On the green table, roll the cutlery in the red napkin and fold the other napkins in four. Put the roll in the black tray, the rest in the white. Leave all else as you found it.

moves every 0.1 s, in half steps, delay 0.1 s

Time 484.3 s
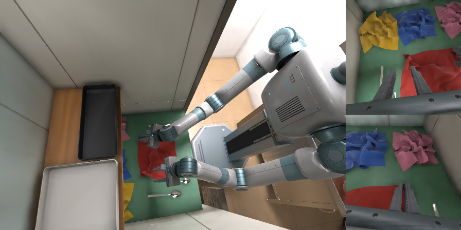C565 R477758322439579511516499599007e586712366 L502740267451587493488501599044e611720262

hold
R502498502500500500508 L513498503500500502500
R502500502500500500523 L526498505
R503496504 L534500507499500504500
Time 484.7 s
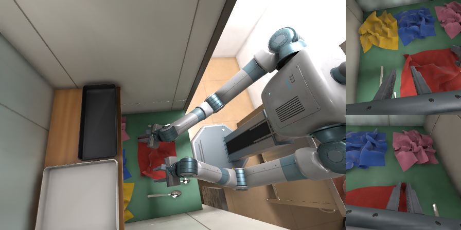C565 R477758322439579511516499599029e586712366 L503740268450587494488500599044e611720262

R505490503500500500505 L534500507
R509478504 L534502507
R513470505500500500505 L534500507500500502500
R522462510 L534502507501500504500
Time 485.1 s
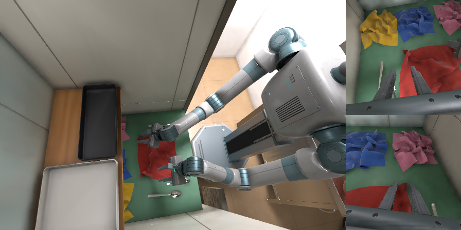C565 R478756323439579511516499599040e587712366 L509741268449586493488501599044e617722262

R531458512 L534502507499500504500
R544458513 L534502507499500504500
R557462517500500498500e526520517 L534502507
R568470520499500496500 L534502505498500502500
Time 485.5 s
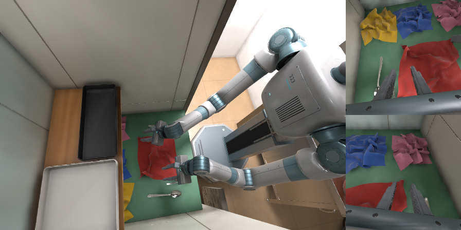C565 R484749324439579510516499599040e590714368 L515741270447584493488501599044e624725262

R574472523499500496504 L534504505498500502500
R578476522499500496500 L534504507499500504500
R580480522 L534504507
R580486522 L534506507501500504500
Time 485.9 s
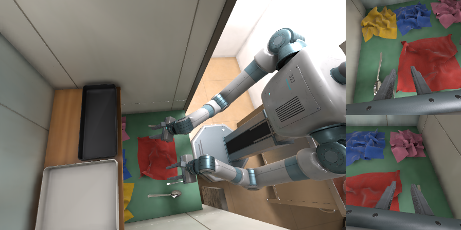C565 R497744328441580509515500599044e598719371 L521742270445583493488501599044e631726262

R580494522 L532506507
R580500522e554520523 L532506507499500504500
R582504521 L534506507
R580506522 L534504507
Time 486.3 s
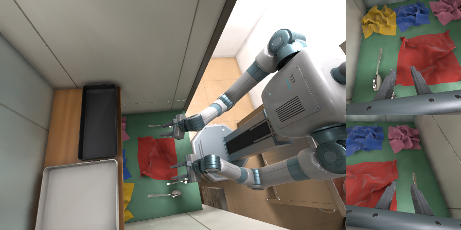C565 R512743332441580510515499599044e609724375 L527744271443582492488501599044e638728262

R577506518 L532504507500500502500
R552504514 L522502506
R526502507
R507500503
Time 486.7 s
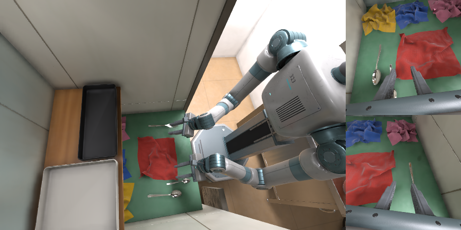C565 R524744334441580510515500599044e620727379 L532745272442581493488500599044e644728262

hold
R500498502500500498500
hold
hold
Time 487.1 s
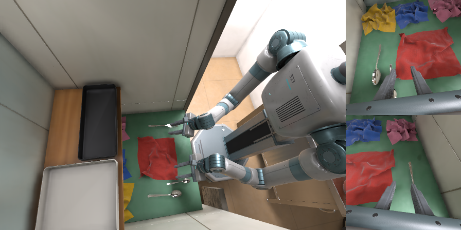C565 R524744335442581510515499599044e620727379 L532745272442581493488500599044e645728262

R508512480500498498497 L503512495500500500496
R516526460499496496494 L501528487500500498492
R521534446499496496500 L500538482501500496500
R521536446499496496500e506496478 L500540482501500494500
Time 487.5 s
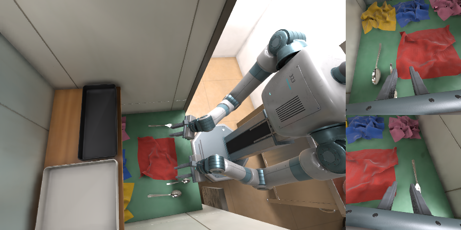C565 R525747330443582509514499599038e621727377 L532748271443582492488501599036e646728262

R514538460 L499540488
R506540478500498498500 L498538492
R500542490 L499538496
R501538494 L498534498
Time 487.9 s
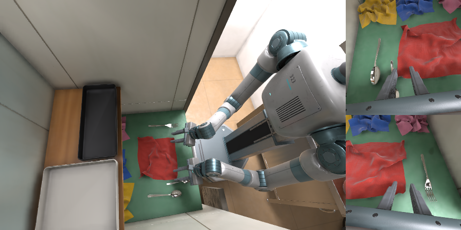C565 R527755323444583508513499599038e622726374 L531755268445583493488501599036e647728260

R502526498 L500522500
R502512500 L500510500
hold
hold
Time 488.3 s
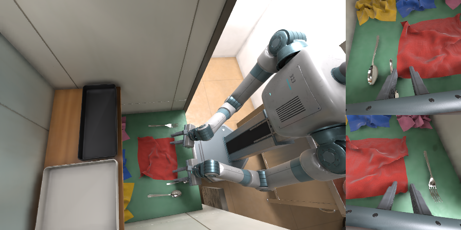C565 R527759323444583508513499599038e623727375 L531760268445583493488501599036e648728260

hold
hold
hold
hold
R500498500
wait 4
R500502502 L502502502
R500506502500500500492 L502508502500500500492
L502510502
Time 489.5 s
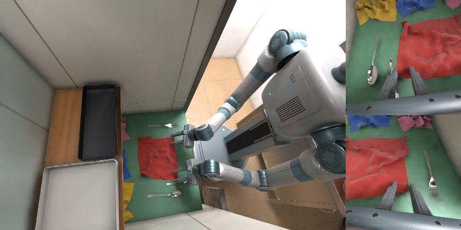C565 R527759322444583508512499599038e623726375 L531760268445583493488501599036e648728260

R502504502 L500508502
R502502502 L502506502
R502504502500500500492 L502506502500500500493
R500504502
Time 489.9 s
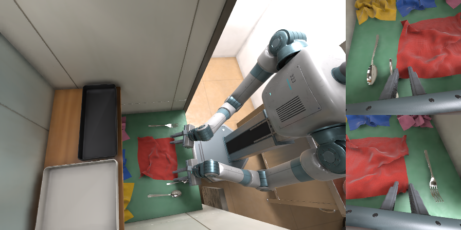C565 R527761323444583508513499599030e623726375 L531761268445583493488501599028e648728260

R500506502
L502504502
R500504502500500500492 L502504502500500498493
hold
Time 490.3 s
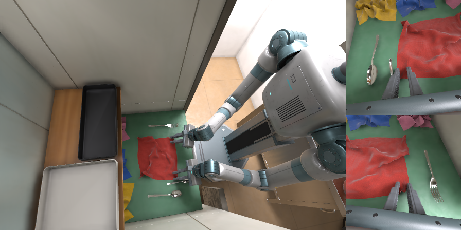C565 R527761322444582507512500599014e623726375 L531761268445583493488500599014e649728260

R503504504502500500494 L502504500500500500494
hold
R503504505502500498495 L502504500500500500495
hold
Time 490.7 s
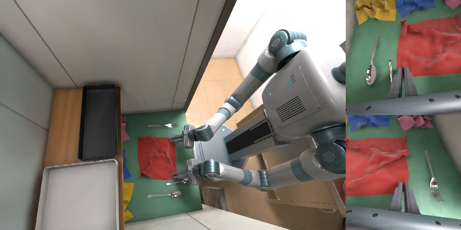C565 R527761322444582508512499599002e623727375 L531761268444583493488500599002e649728260

R501504504
hold
hold
R499484504501500504500 L500484500498498502500
R497462505502500508500 L498462500497498507500
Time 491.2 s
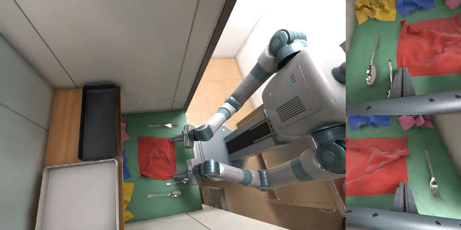C565 R527761322444583507512499599002e623726375 L531761268444583493488500599002e649728260

R491442504500500510500 L493440504498498509500
R486434503500500510500 L491432504498500511500
R478426503501500512500 L482426504497500513500
R470422502503500514500e467494491 L474420501497500513500
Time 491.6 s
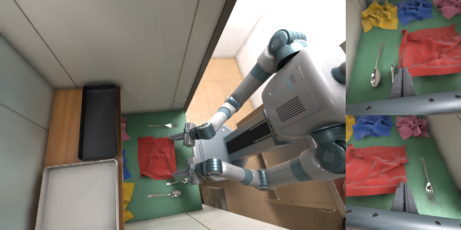C565 R525751323440579507512500599002e623726374 L529751269440580492487500599002e648728261

R464414504503502514500e457490489 L465414501497500513500
R458412505503502514500e442488496 L462412502499500513500
R456408505501502514500e438484497 L460410502499500515500
R456410505501502514500e439484492 L460410502497500515500
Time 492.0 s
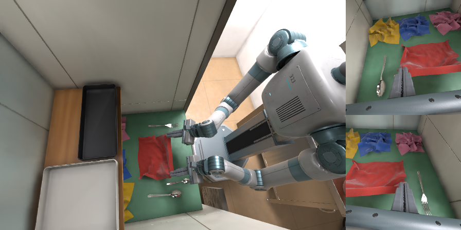C565 R518736323433574509513500599002e616725373 L523736269434574491487500599002e641728261

R456412505503502514500e438480495 L460410502497500515500
R454414504503502514500e432478496 L456412503497500515500
R450418504503502514500e434474496 L453418502499498513500
R446424503502502512500e439474490 L449424501499498513500
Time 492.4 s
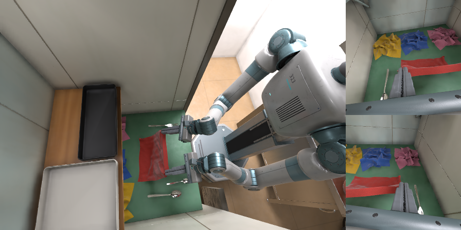C565 R509720323427568510514500599002e604722372 L515720269427568491487500599002e631726261

R441430502502502512500e451474480 L447428499498500511500
R441432500501502512500e457474472 L446432497496500511500
R441432500501502512500 L444432497496500511500
R441432502502502512500 L444434497499500513500
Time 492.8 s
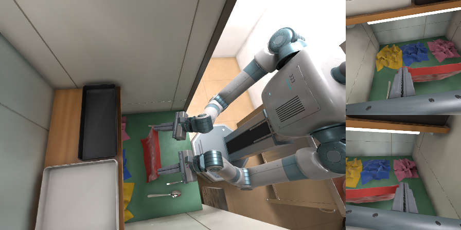C565 R499707323423562511515500599002e595717369 L505707269423563490487500599002e619723262

R440432505502502512500 L443432500499500513500
R444438504502502512500 L447436499498500511500
R462456504 L465456499
R482478504 L485478497499498504500
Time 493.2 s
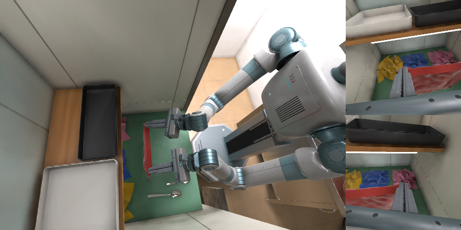C565 R488696323419557513515500599002e586711365 L494696269419557490487500599002e608719262

R496492503500500502500
R503498504
L504500499498500500500
L502500500
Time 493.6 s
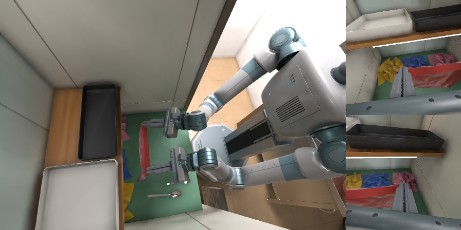C565 R487694323418556512515500599002e584710365 L493694269418556489487500599002e606717263

hold
hold
hold
hold
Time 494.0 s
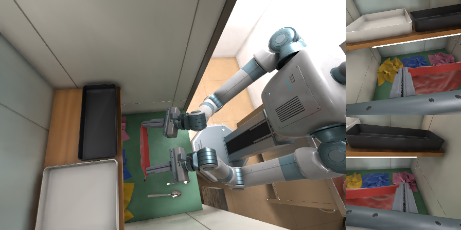C565 R486694323418556512515500599002e584710365 L493694269418556489487500599002e606717262

hold
hold
hold
hold
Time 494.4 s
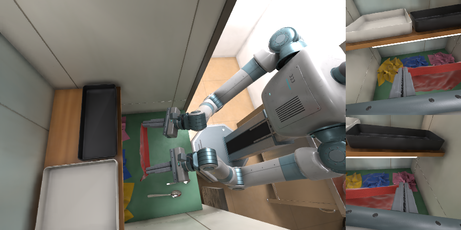C565 R487694323418556512515500599002e584710365 L493694269418556489487500599002e606717262

hold
hold
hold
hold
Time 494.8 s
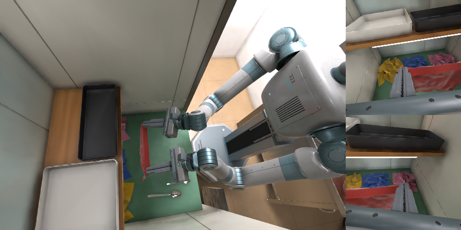C565 R487694323418556512515500599002e584710365 L493694269418556489487500599002e606717262

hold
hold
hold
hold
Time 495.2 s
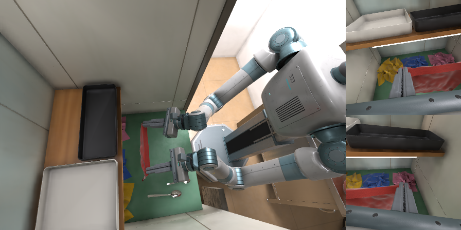C565 R487694323418556512515500599002e584710365 L493694269418556489487500599002e606717262

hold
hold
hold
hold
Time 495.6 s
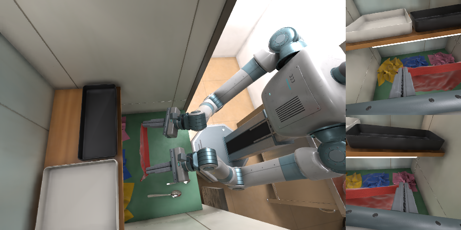C565 R487694323418556512515500599002e584710365 L493694269418556489487500599002e606717262

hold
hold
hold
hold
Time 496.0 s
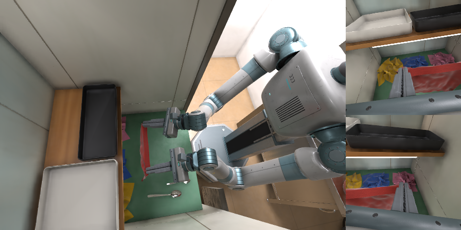C565 R487694323418556512515500599002e584710365 L493694269418556489487500599002e606717262

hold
R482496502 L481496498
R462490502 L462490496
R453490500 L454490495
R459496500 L461496498
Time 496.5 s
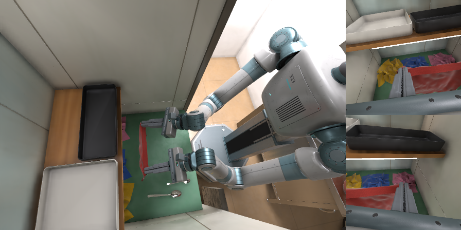C565 R484693323418556513515500599002e582709364 L490693269418556489487500599002e603716262

R480504504 L482504500
R502512508500500498500 L503512504500500498500
R522524510e511514514 L524524505
R535534511 L536532507499500496500
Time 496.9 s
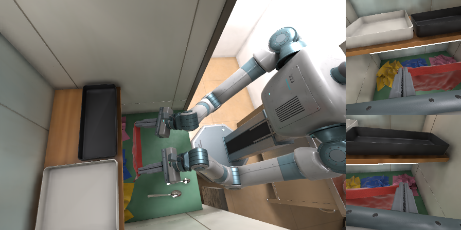C565 R478694322418557512515500599002e580707364 L485694269418557489487500599002e600715263

R545542511501500496500 L545542509501498496500
R550546512 L551544508501498496500
R556550513501502494500 L555550509501498494500
R558552512499502494500 L559552508499500494500
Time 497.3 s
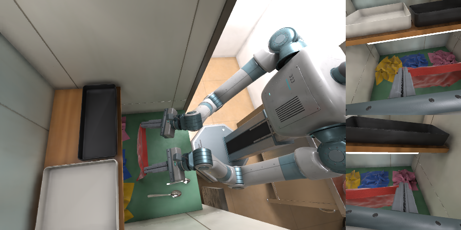C565 R485700324420558512515500599002e585711367 L492700270420558490487500599002e607719264

R560552512499502494500 L559552508499500494500
R558552512501500494500 L559552508499500494500
R560552512501500494500e548526523 L559552508501500494500
R558552512501500494500e548524523 L559552508501500494500
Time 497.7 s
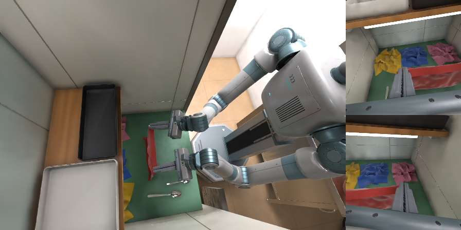C565 R496710325422561512515500599002e595717369 L502710272422561490487500599002e618723264

R560554512499502494500e550524522 L561554508501500494500
R558554512499502494500 L561554508499500494500
R557554510501500494500 L559554508499498494500
R555552511501500494500 L557552508501498494500
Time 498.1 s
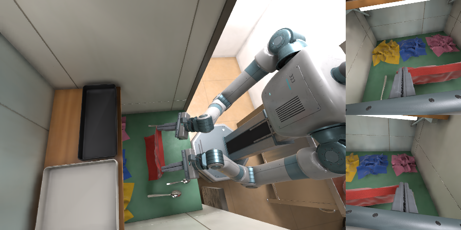C565 R506719327424564512515500599002e604722374 L512719273424564490487500599002e630726264

R553554511501500494500 L555554509500500492500
R553554511498502492500 L555554507500500492500
R553554509498502492500 L553554507500500492500
R553552509499500494500 L555554507501500494500e558504496
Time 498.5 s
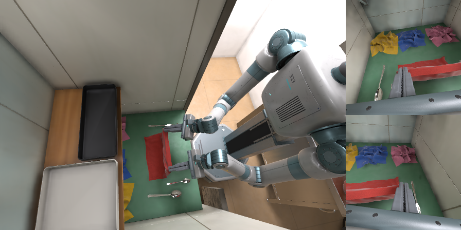C565 R515729328426567511515500599002e613725377 L522729274426567490487500599002e642728265

R553554511501500494500 L555554507499500494500e560502493
R553554511501500494500 L555554507499500494500
R553554509500500492500e542508524 L553552507500500492500
R551554510498500492500e542506524 L552554505500500492500
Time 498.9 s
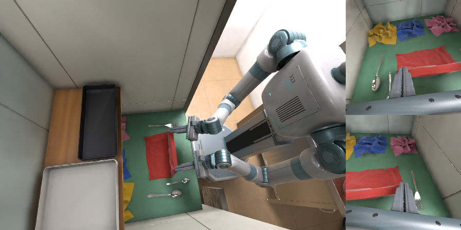C565 R524738330429570511515500599002e622727380 L531738276429570491487500599002e653729264

R551554510498500492500e541506522 L550554506500500492500
R549554510498502492500e541506520 L548554506500500492500
R547552509501500494500 L548552506500498492500
R547554509501500494500 L548552506500498492500
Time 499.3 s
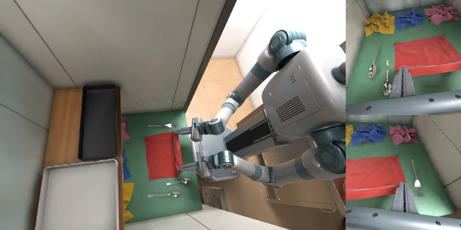C565 R533748331432573510515500599002e630729384 L540748277432573491488500599002e663728264

R544554507500500492500 L546552505500500492500
R544550507 L544550505
R530534506499500494500 L531534504499500496500
R517518505
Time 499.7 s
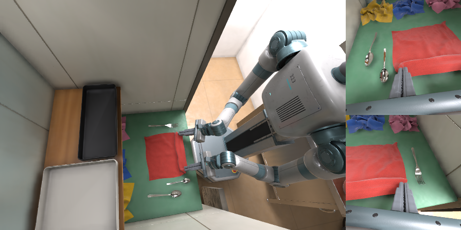C565 R541757332436576510515500599002e637729387 L547757278436576492487500599002e671727265

L506506501
hold
hold
hold
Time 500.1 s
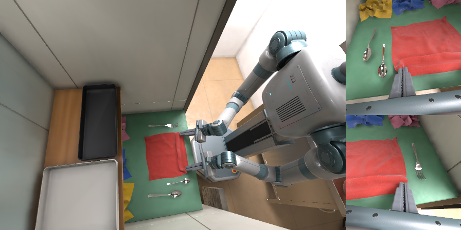C565 R543759332437577509515500599002e638729388 L549759278436577491487500599002e673727265

R509496502500502502500 L508496500
R513492503501502504500 L515492503498500502500
R517490503501500506500 L519490504499500504500
R519492502501500506500 L519490504499500506500
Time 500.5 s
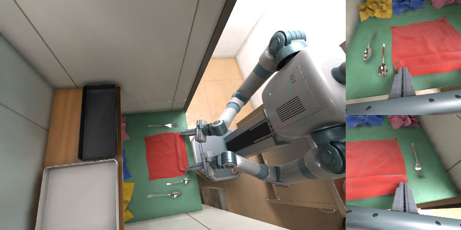C565 R543759332436576510515500599002e639729388 L550759278436577491487500599002e674727265

R521498504 L519496502
R521506504 L521506504
R521510504 L521512504
R521512504 L521512504
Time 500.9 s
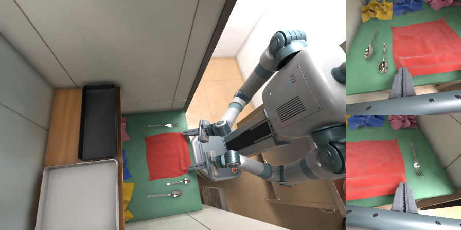C565 R547758332434575510515500599002e643729389 L553758279434575491487500599002e678726266

L515506501
L508502500
hold
R502500502
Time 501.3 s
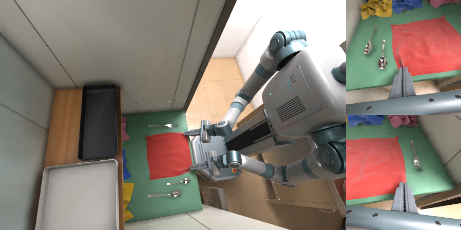C565 R549760332434574510515500599002e645729390 L556760279434575491487500599002e682725266

hold
hold
hold
R500498502502500500511 L502498502498500500511
hold
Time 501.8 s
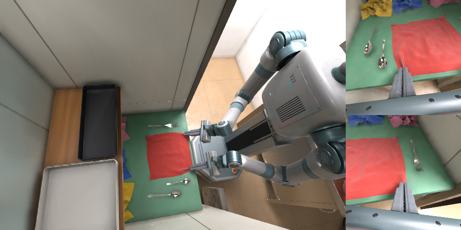C565 R550760332434575510515500599002e645729390 L556760279434575491487500599002e682725266

hold
hold
R502496502498500502513 L502496500500500500513
R502492502e495500505 L502492500
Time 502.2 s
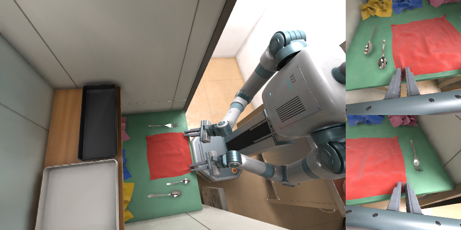C565 R549760333434575511515499599013e645729390 L556760279434575491487501599013e682725266

R502484502500500500500 L500482500
R500472502499500496500 L500472500502500498500
R496464503499500494504 L497462496501500496504
R489458506499500494500 L492456489501500494500
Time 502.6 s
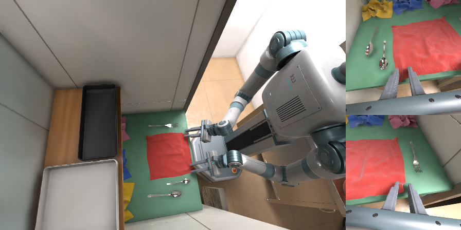C565 R550758333434575510515500599026e644729390 L556758279434575491487501599026e681725266

R480460510500498492500 L481458479500500490500
R466466515503496487500 L468464466497500486500
R453474520504494481500 L456470454496498480500
R443478522506492478500 L446474446495498478500
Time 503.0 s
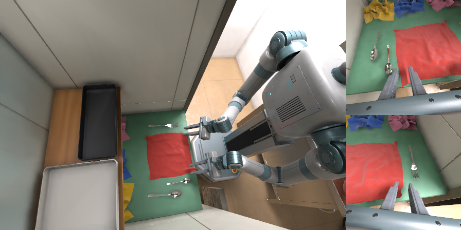C565 R546751334439578510514499599030e639729387 L553751275439579491487502599030e671727264

R438482525505492476500e408492489 L439478441495498477500
R438486525505492476500 L438482439495500477500
R438492525506492478500 L440488439495500477500
R440498525506490478500 L440496439493502479500
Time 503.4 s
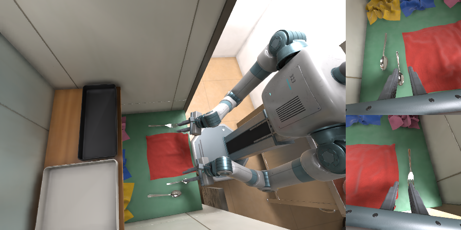C565 R535748338450586510509494599030e623728385 L542747265450586488487506599030e649728259

R442504525506490480500 L440504439494504481500
R442508525506490480500 L440510439492504481500
R441510523506490480500 L441514441492504481500
R441512523508488480500 L441514441492504481500
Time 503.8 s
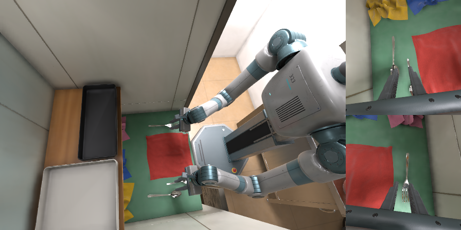C565 R524749343461592510501489599030e609725384 L531748254462591486490512599030e631725252

R455510518507490484500 L451512453495504485500
R474504512 L474504473
hold
hold
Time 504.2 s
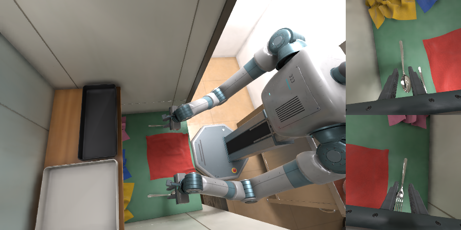C565 R515751346470595512494485599030e598721383 L521750245471594483494516599030e619720247

hold
L500500502
R499512504497500496492 L496514499501500496492
R494532509494502491500 L491534494506502489500
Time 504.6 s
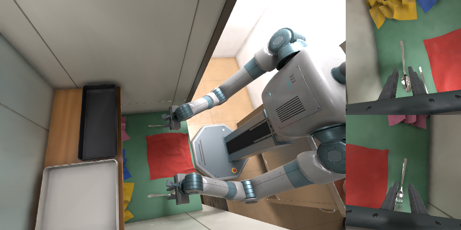C565 R515751346470595512494485599030e598721384 L522750244471594483494516599030e619720247

R492544512494502489500 L490546492508502488500
R495542507 L492540493
R499532504 L497530496502500498500
R500526502 L502524500
